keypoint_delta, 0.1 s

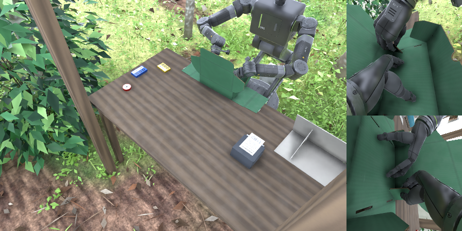R 218 1044 1194, -52 80 -29, 27 -17 -95, 0, tips 13 40 123, 21 51 124, 4 54 125, -12 57 121, -28 51 109. L 330 1082 1154, 1 98 18, 95 5 -30, 96, tips 15 13 122, 21 -105 124, 4 -108 125, -12 -107 122, -28 -103 103. Base. Camera 1898, -1 77 64, 100 1 0

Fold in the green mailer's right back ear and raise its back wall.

R500505502500501501499501501t512525488i499489495m501494497r501492496 L499517498498498505511502498t498495501i500499500m496501502l500498499 B500500500
